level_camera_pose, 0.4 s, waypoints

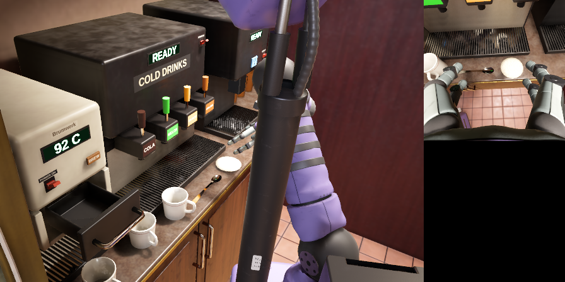R 141 618 1055, -61 69 38, 53 1 85, 111, tips 18 -64 146, 18 64 147, -18 64 147, -18 -64 147. Camera 1628, 3 51 86, 100 -5 0
R535654514439569538553501585111t500500500i500500500m500500500r500500500

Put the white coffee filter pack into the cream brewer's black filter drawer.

R534681537426544551557500582112
